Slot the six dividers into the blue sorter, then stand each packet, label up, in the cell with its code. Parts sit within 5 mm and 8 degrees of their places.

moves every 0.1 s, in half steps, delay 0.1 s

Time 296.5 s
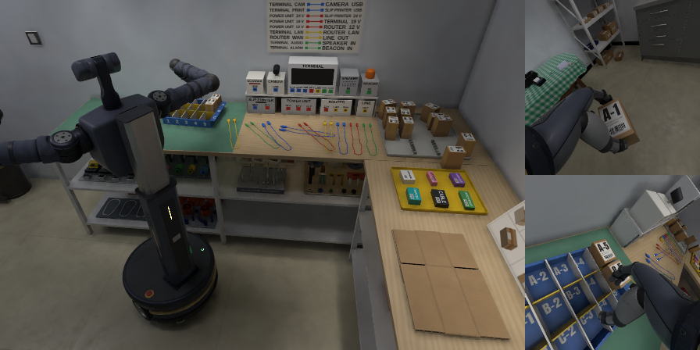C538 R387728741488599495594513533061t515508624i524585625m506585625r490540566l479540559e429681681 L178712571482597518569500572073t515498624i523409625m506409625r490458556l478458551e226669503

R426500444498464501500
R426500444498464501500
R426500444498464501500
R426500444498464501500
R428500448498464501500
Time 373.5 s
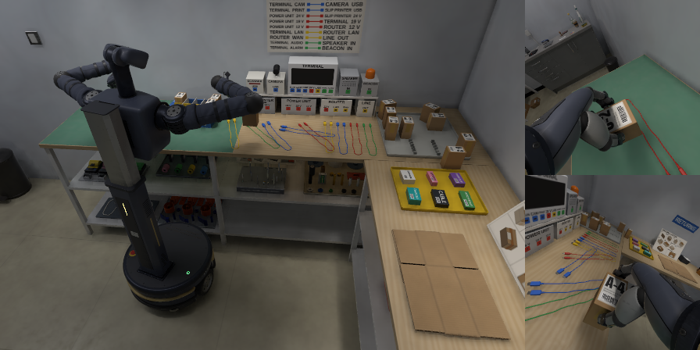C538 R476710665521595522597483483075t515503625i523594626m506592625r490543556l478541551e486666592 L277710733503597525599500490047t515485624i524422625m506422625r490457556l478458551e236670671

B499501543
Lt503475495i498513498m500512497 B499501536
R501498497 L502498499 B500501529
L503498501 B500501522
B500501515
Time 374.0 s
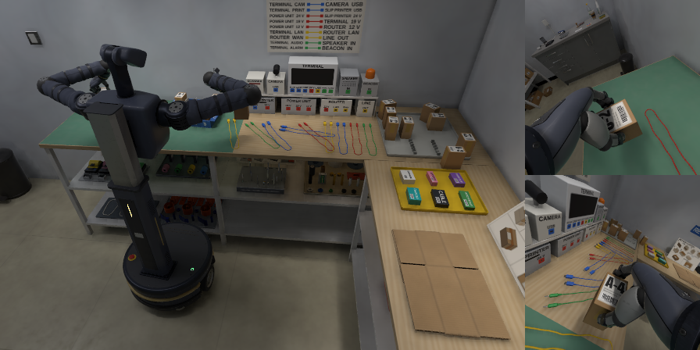C538 R465710680518595525598483495075t515503625i523594626m506592625r490543556l478541551e484666610 L259710722500597526600500502047t516485624i523422625m507422625r490457556l478458551e226670657

R503498498 L503498501 B500501508
R502498496
hold
hold
hold
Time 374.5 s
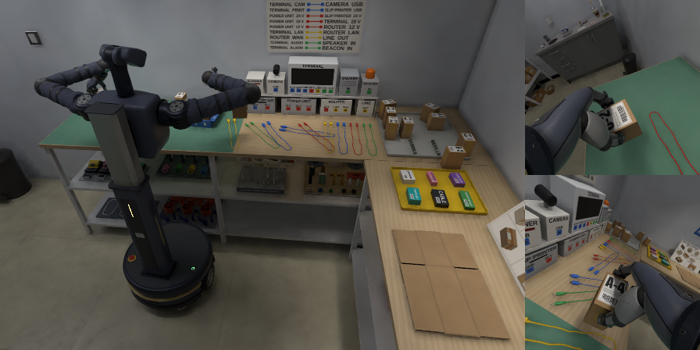C538 R464710682518595525598483497075t515503625i523594626m506592625r490543556l478541551e484666611 L257709721499597526600500504047t516485624i523422625m507422625r490457556l478458551e225670655

R498498501 B500500500
R492498510500494500500 L504498500500506500500
R484498524500488500500 L512498500500512500500
R470500544500480500500 L521498499500522500500
R459500560500472500500 L526498501500530500500
R451498570500466500500 L531500500500534500500
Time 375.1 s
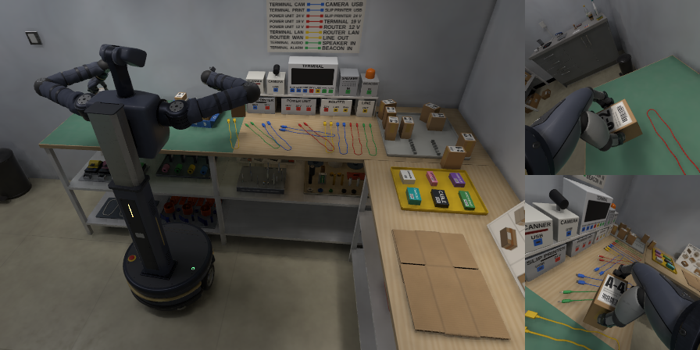C538 R459710688515595526598483508075t515503625i523594626m506592625r490543556l478541551e482665617 L260709721502597525600500492047t516485624i523422625m507422625r490457556l478458551e224670655

R449498573503466501500 L532500499500536500500
R448498576503464501500e478490544 L533498501502538499500
R448498576501464502500e477488542 L533496501502538499500
R448498576502464499500e479492539 L533498501500538500500t501475494i499513498
R450500575502464499500e476498541 L533498501500536500500
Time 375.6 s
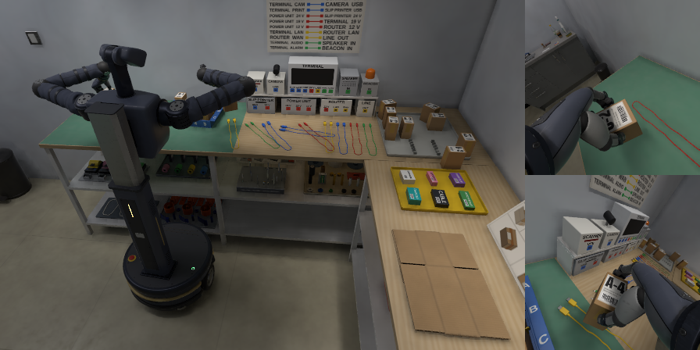C538 R445710709505595530591483538075t515503625i523594626m506592625r490543556l478541551e476663629 L269709722511597524591500459047t516485624i523422625m507422625r490457556l478458551e223671652

R451498577501464502500e478500537 L534498503500536500500
R449496578501464502500e475500539 L534498503500538500500
R448498576503464501500e475502536 L535498500500538500500
R448500576503464501500e472504538 L533498501502538499500
R450498575503464501500e472504536 L533498501502538499500
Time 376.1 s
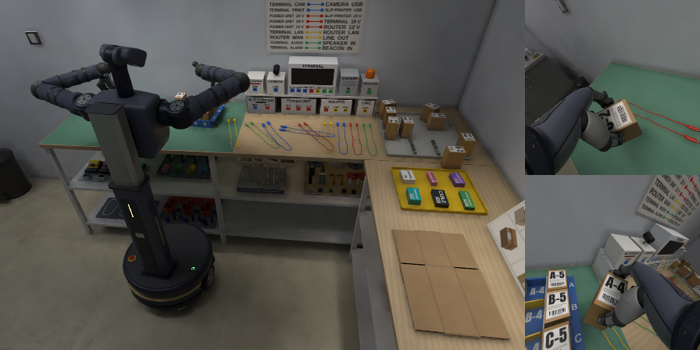C538 R431710729495595530573483566075t515503625i523594626m506592625r490543556l478541551e469663640 L279709722517597518572500431047t515485624i523422625m507422625r490457556l478458551e222672650

R451498577501464502500e469506538 L533498501499536498500
R449498578501464502500e464508541 L535498500499536498500
R449500578503464501500e460512543 L534498503500538500500
R449502578503464501500e456512543 L534498503502538499500
R449506578501464502500e450512545 L534498503502538499500
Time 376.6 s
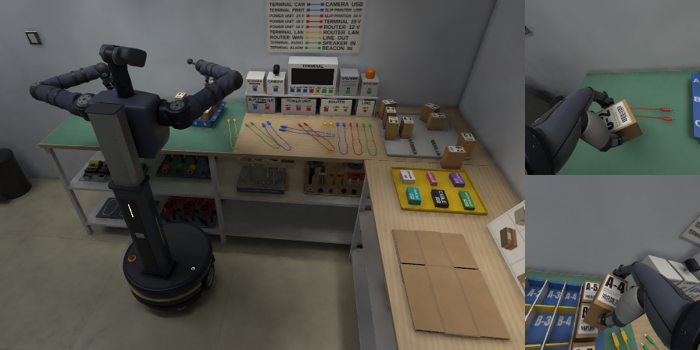C538 R417711750485595527548483586075t515503625i523594626m506592625r490543556l478541551e458666651 L288709723523597511544500410047t515485624i523422625m507422625r490457556l478458551e221672649

R451506574503466501500 L533498501500536500500
R454506568503468501500 L536498501500536500500
R466506551503476501500 L536498501502538499500
R480504536501484502500 L536498501502538499500
R492500517 L533498501499536498500
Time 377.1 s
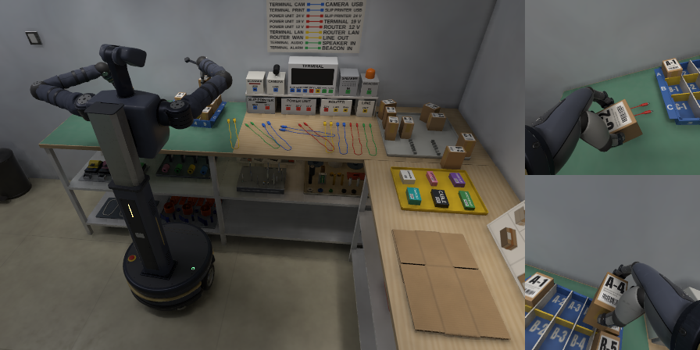C538 R405713767478595522523483596075t515503625i523594626m506592625r490543556l478541551e445670660 L298710723525597503511500401047t515485624i523422625m507422625r490457556l478458551e222672651

L533498501499534498500
R499498498503500501500 L521498499500522500500
hold
L500496500
L500496500502500499500
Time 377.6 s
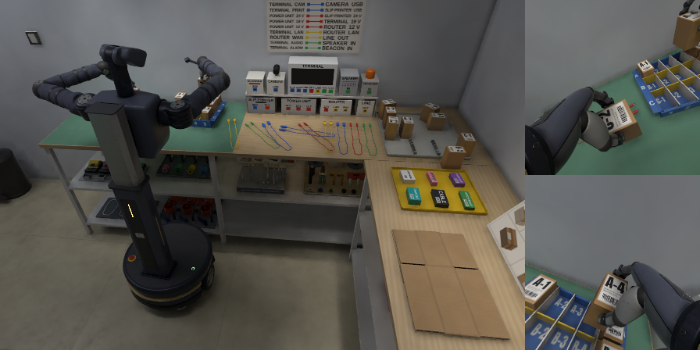C538 R404713768477595522521483596075t515503625i523594626m506592625r490543556l478541551e445671661 L303710724525597497491500400047t515485624i523422625m507422625r490457556l478458551e223672652

hold
hold
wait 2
R501496497 L498498497
L497500495
hold
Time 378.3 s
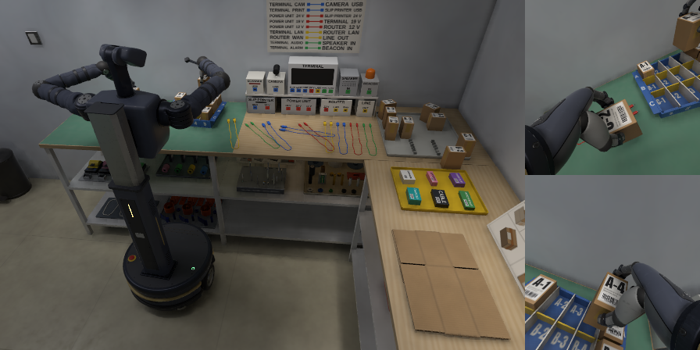C538 R404713768477595522521483596075t515503625i523594626m506592625r490543556l478541551e445671661 L303709723526597498491500400047t515485624i523422625m507422625r490457556l478458551e223672652

L501498497
hold
hold
L514498501500516500500
L529498501500530500500
L536498501500536500500e511488519
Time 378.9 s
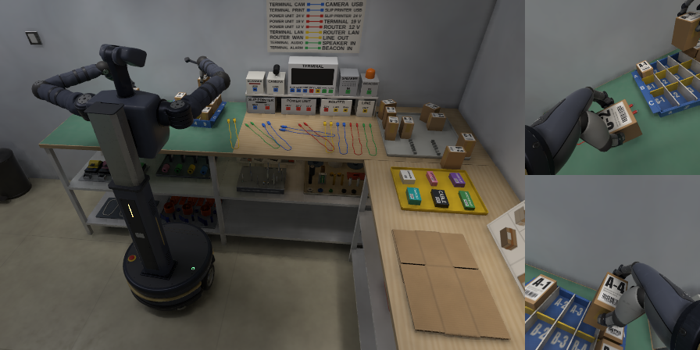C538 R404713768477595522521483596075t515503625i523594626m506592625r490543556l478541551e445671661 L305709723525597496483500401047t515485624i523422625m507422625r490457556l478458551e224672653

R502498499 L537498503500538500500
Rt500526498 L537496503500538500500
L536500501500538500500
L536498501500538500500
L536498501499536498500
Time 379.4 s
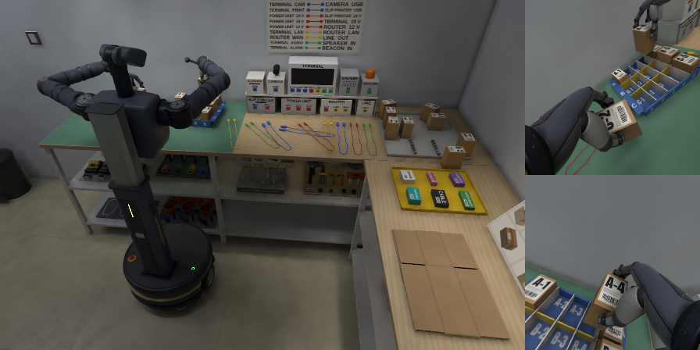C538 R404713768477595522521483596075t514503625i523594626m506592625r490543556l478541551e445671661 L315710724522597487451500413047t515485624i523422625m507422625r490457556l478458551e228670661

L538498500499536498500
L538498500502538499500
L536498501502538499500
L535500500500536500500
L536498501500536500500e536496536
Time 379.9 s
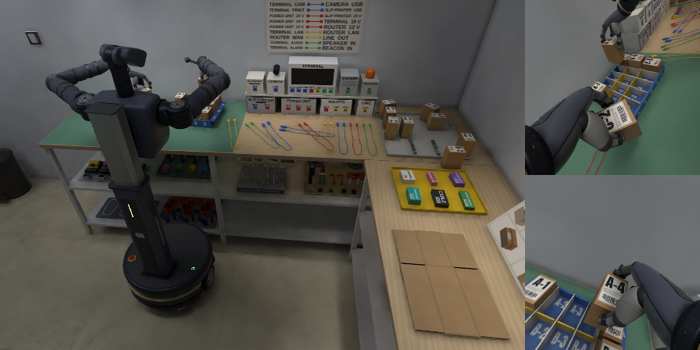C538 R404713768477595522522483596075t514503625i523594626m506592625r490543556l478541551e445671661 L324709724517597480424500435047t515485624i523422625m507422625r490457556l478458551e236670670

L536498501500538500500e538494535
L536496501502538499500
L537498499500536500500
L538498500500536500500
L538498500500538500500
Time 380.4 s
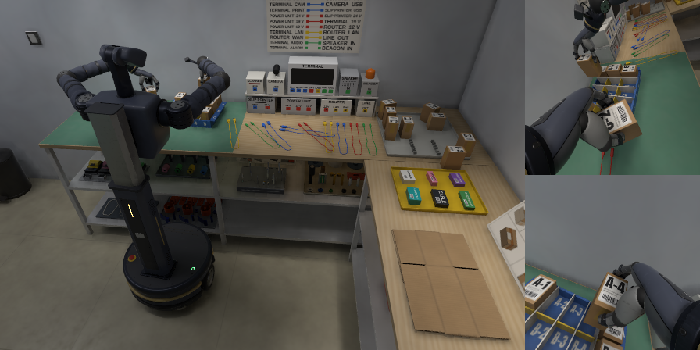C538 R404713768477595522522483596075t514503625i523594626m506592625r490543556l478541551e445671661 L334709724509597476407500464047t515485624i523422625m507422625r490457556l478458551e247670679

Rt502526498 L538498500500538500500
L538500500500538500500
L536498501500536500500
L535498500500536500500
L535498500500536500500e563498527
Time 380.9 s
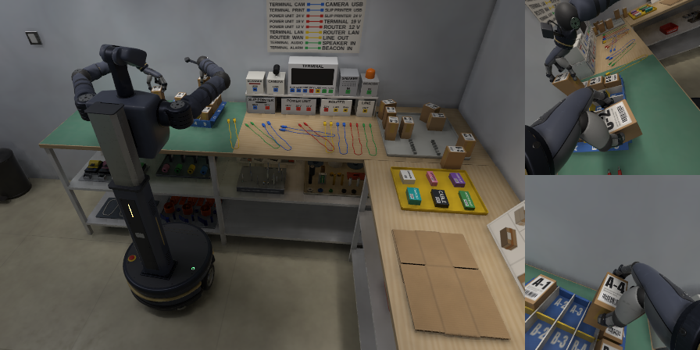C538 R404713768477595522522483596075t515503625i523594626m506592625r490543556l478541551e445671661 L343709725501597474400500498047t515485624i523422625m507422625r490457556l478458551e262672688

L532498499500532500500e557494521
L525498499500524500500
L516498500500516500500
L506498499500508500500
L502498499
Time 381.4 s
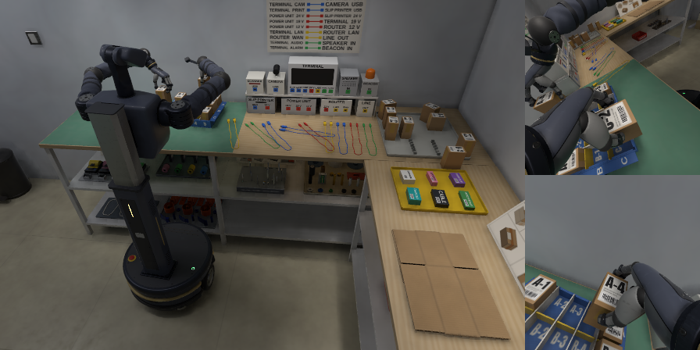C538 R405713768477595522522483596075t515503625i523594626m506592625r490543556l478541551e445671661 L350710725495596474402500521047t515485624i523422625m507422625r490457556l478458551e273672692

hold
hold
R500504500
R498512501
R497526499
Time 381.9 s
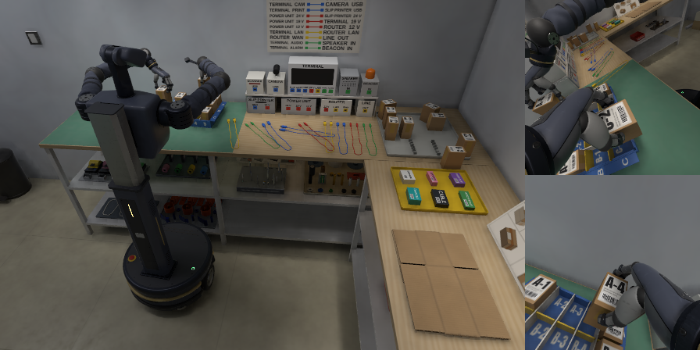C538 R404714768477595522521483596075t515503625i523594626m506592625r490543556l478541551e445672661 L350710725495596474402500521047t515485624i523422625m507422625r490457556l478458551e273672692

R497540499
R497550499
R500552500e496522505
R502542499e498516501
R501532497e498512501
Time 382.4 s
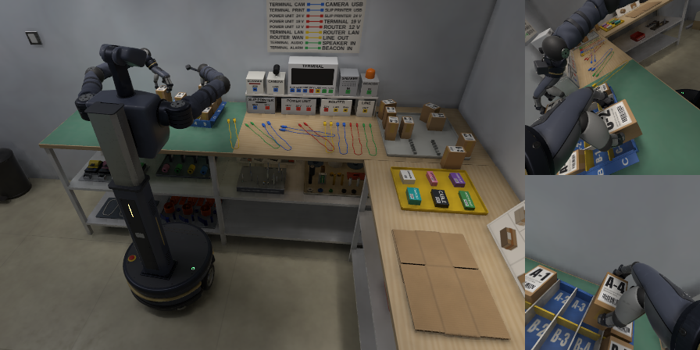C538 R404727768477595522521483596075t515503625i523594626m506592625r490543556l478541551e444677661 L350710725495597474402500521047t515485624i523422625m507422625r490457556l478458551e273671692

R498524497 Lt502475495i500513498m499513497
R497518495
R500516496
R501514497
R501510497
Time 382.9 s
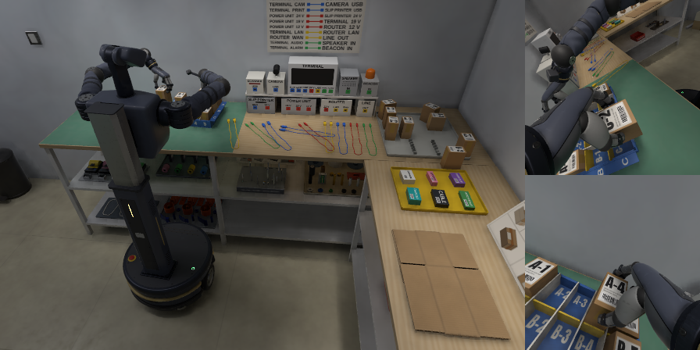C538 R404732768477595522522483596075t515503625i523594626m506592625r490543556l478541551e444680661 L350710725495596474402500521047t515485624i525422625m506422625r490457556l478458551e273672692

R499506498
hold
hold
hold
R502506499
R502514499
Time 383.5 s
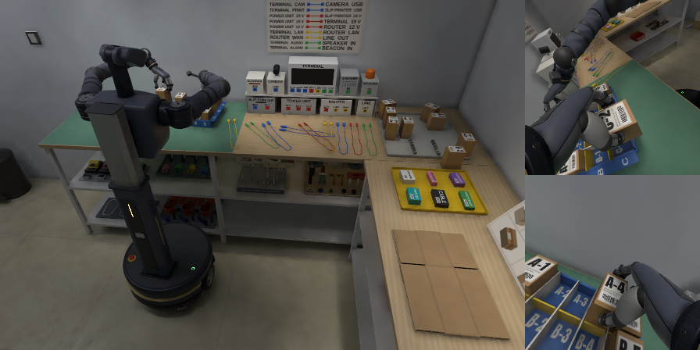C538 R404734768477595522521483596075t515503625i523594626m506592625r490543556l478541551e444681661 L350710725495597474402500521047t515485624i525422625m506422625r490457556l478458551e273672692

R500526500
R500532500
R499532498
R499526498
R500516500
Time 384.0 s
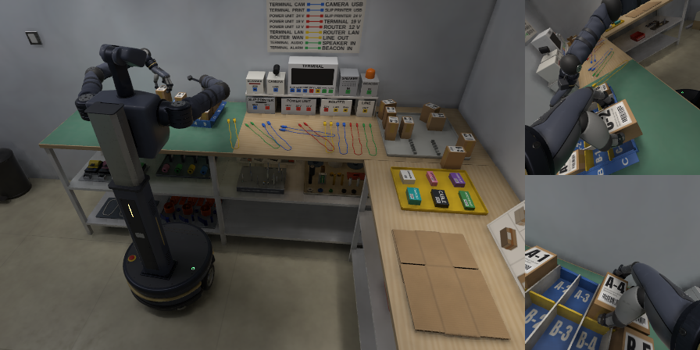C538 R404742768477595522521483596075t515503625i523594626m506592625r490543556l478541551e443685662 L350710725495596474402500521047t515485624i525422625m506422625r490457556l478458551e273672692

R500508500
R499502498
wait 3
Rt501513500i500495501m500493500
Rt500499500i500499500m500499500
Rt500499500i500501500m500501500
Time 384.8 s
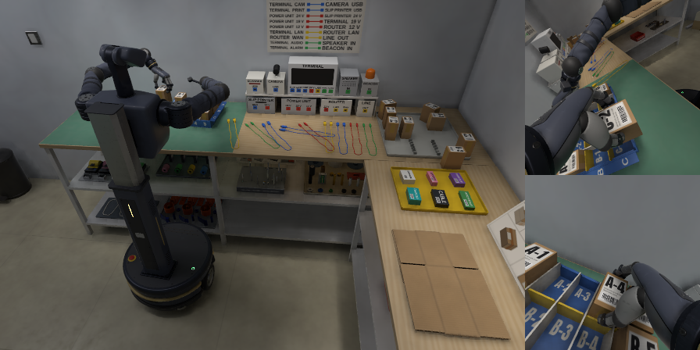C538 R404743768477595522521483596077t515502624i524595626m506593625r490543556l478541551e443686662 L350710725495597474402500521047t515485624i525422625m506422625r490457556l478458551e273672692

Rt500498500i500503500m500503500
Rt500498500i500504500m500504500
Rt500498500
Ri500501500
R500500500
R500496500 L505502501
R500490500 L513510506
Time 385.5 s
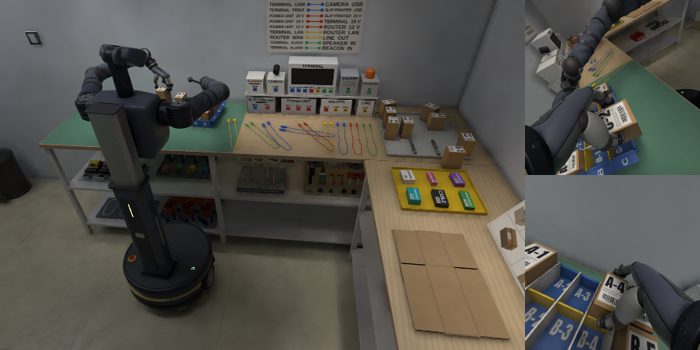C538 R404743768477595522521483596085t515498624i524600625m506597625r490543556l478541551e443686662 L350710725495597474402500521047t515485624i525422625m506422625r490457556l478458551e273672692

R502474499t500499500e504478500 L526524512
R502456499t500498500i500498500r500499502l500499501 L539538518
R502442492t500498500r500498506l501498505 L549548522
R507444477r500498504l501499504 L552550524
R514454458r500498507l501499506 L546544521
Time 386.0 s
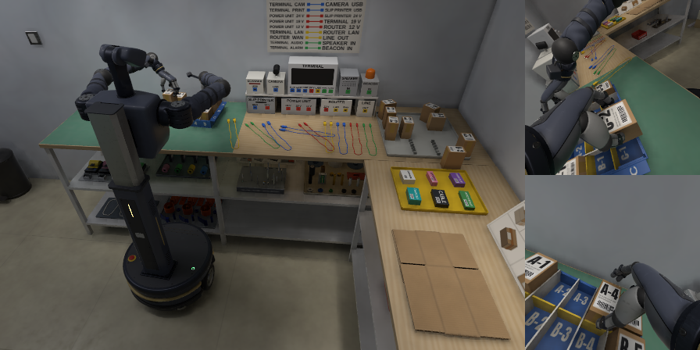C538 R404732766477595522522483596086t515496624i524598625m506597625r490541560l478540554e447679660 L360720731495596474402500521047t515485624i525422625m506422625r490457556l478458551e285677695

R523470437 L533530512
R526484423r500499505l500499504 L519516507
R527490421l500500502e564482447
R521494431
R515498451
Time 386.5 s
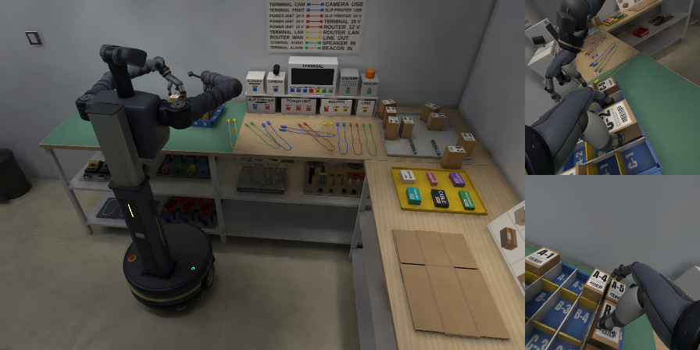C538 R411727748477595523522482596086t515496624i524598625m506597625r490540566l479539559e463675648 L365725733495596474402500521047t515485624i525422625m506422625r490457556l478458551e292680695

R507500473 L500498500
R503502489
hold
hold
hold
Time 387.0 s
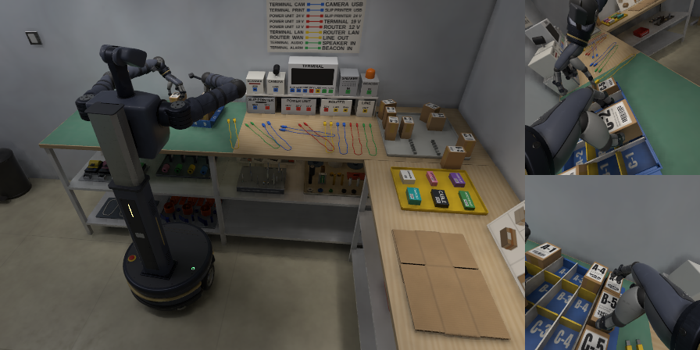C538 R412727744477595522521483596086t515496624i524598625m506597625r490540566l479539559e465675645 L365725733495597474402500521047t515485624i525422625m506422625r490457556l478458551e292680695

Lt503475495i498513498
Rt500504500i500496500m500496500
Rt500505500i500490500m500495500 L500502500502502499500
Rt500505500i500496500m500495500 L500506500
Rt500505500i500496500m500495500 L500510500501500497500
Rt500505500i500497500m500495500 L500514500e493504497
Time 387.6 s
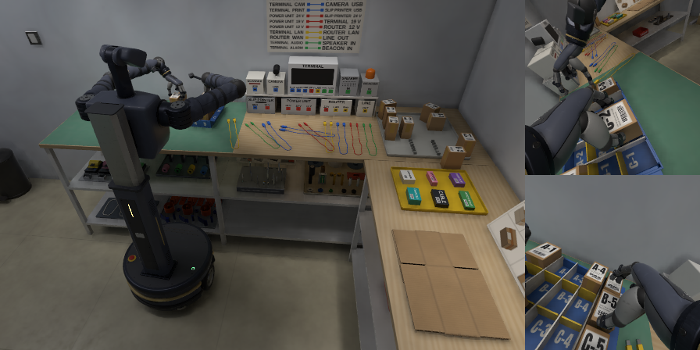C538 R412727744477595522521483596075t515501624i524591626m506592625r490540566l479539559e465675645 L365726733495597475402501522047t516485624i524422625m506423625r490457556l478458551e292681695

Rt500506501m500498500r500500499 L500518500e500504500
Rt500502500m500498500r500501500 L499518503e501506497
Rt500507500i500497500m500496500r500501499 L499518503e504508500
Rt500499500i500501500m500499500r500500501 L501514502
Rt500498500i500501500 L501514502
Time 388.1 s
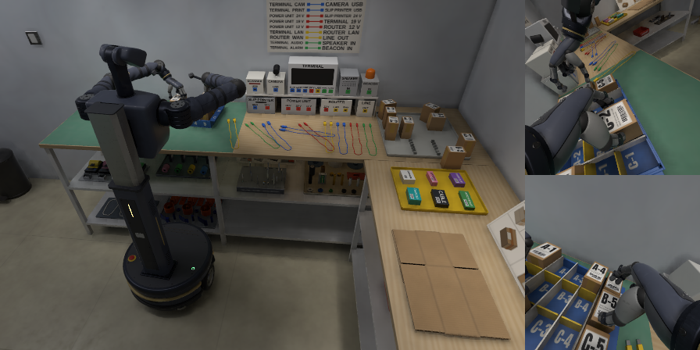C538 R412727744477595522521483596062t515509625i524586626m506587625r490541566l479539559e465674645 L365731733496597475402502522047t516485624i524422625m506423625r490457556l478458551e292682695

L501512502502500499500
L500510500
L499506498
Lt501475495
hold
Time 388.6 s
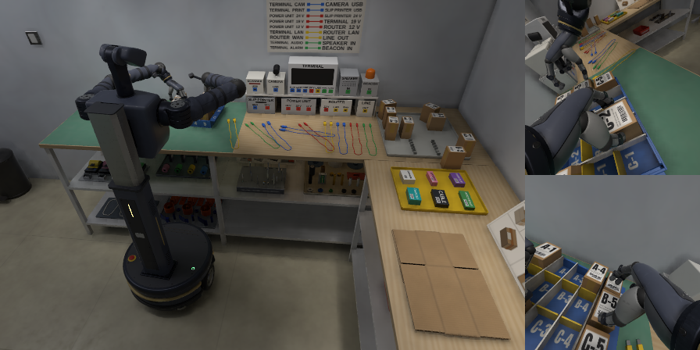C538 R412727744477595522521483596066t515506625i524588626m506588625r490540567l479539559e465674645 L365734734496597476402502522047t516485624i524422625m506423625r490457556l478458551e292684695

hold
L500506500
L500514500
L499526498
L501532497
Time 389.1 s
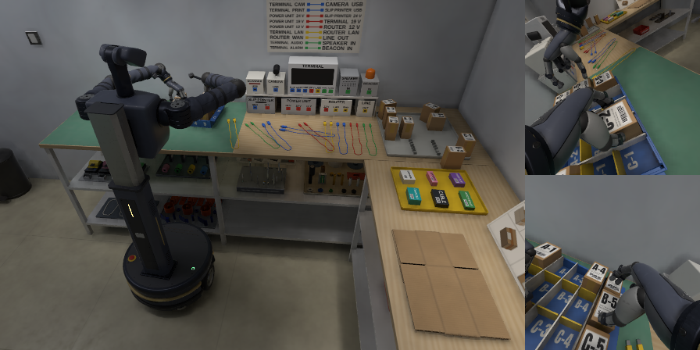C538 R412727744477595522521483596066t515506625i524588626m506588625r490540567l479539559e465674645 L365736734496597476402502522047t516485624i524422625m506423625r490457556l478458551e292685695

L499532498
L500528500
L500518500
L500508500
Lt500475495
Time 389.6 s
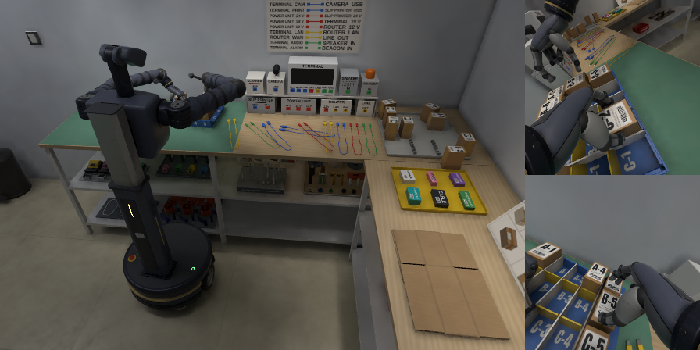C538 R412727744477595522521483596066t515506625i524588626m506588625r490540567l479539559e465674645 L365743733496597476402502522047t516485624i524422625m506423625r490457556l478458551e293689695

L499502498
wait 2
Lt500481497i499510499m500510497
Lt500494500i500503500m500503500
Lt500501500i500499500m500499500
R500498500 Lt500502500i500498500m500498500
Lt500503500i500497500m500497500
